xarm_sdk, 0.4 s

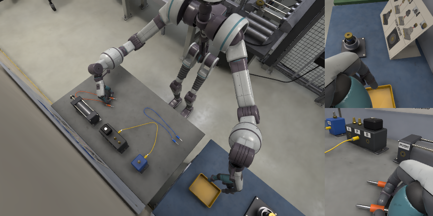R 715 -264 848, -22 45 -86, 89 45 0, 1, tips 26 41 132, 27 69 135, 9 55 83. L 745 648 1148, 45 -31 -84, 14 -90 41, 50, tips 21 -10 153, 21 -106 155, 9 -55 93. Base. Camera 997 446 2110, -35 -26 -90, -67 74 5
right.set_servo_cartesian([714.8, -263.7, 848.2, 179.7, -30.4, 116.7])
right.set_gripper_position(4)
right.move_thumb(26.2, 40.7, 132.4)
right.move_index(27.4, 68.6, 134.9)
right.move_middle(8.6, 54.6, 82.9)
left.set_servo_cartesian([744.8, 648.3, 1148.1, 153.8, -21.0, 19.1])
left.set_gripper_position(354)
left.move_thumb(21.1, -10.4, 153.0)
left.move_index(20.9, -106.1, 154.6)
left.move_middle(8.6, -54.5, 92.9)
base.move(0.0, 0.0, 0.0)

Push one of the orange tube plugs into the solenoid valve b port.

right.set_servo_cartesian([716.9, -255.1, 882.6, 181.1, -30.5, 109.0])
right.set_gripper_position(0)
right.move_thumb(24.9, 46.5, 130.9)
right.move_index(28.3, 64.2, 132.6)
right.move_middle(8.6, 55.6, 78.6)
left.set_servo_cartesian([746.0, 648.1, 1147.7, 153.9, -21.0, 19.0])
left.set_gripper_position(357)
left.move_thumb(21.8, -10.6, 152.8)
left.move_index(20.8, -106.0, 154.6)
left.move_middle(8.7, -54.6, 93.1)
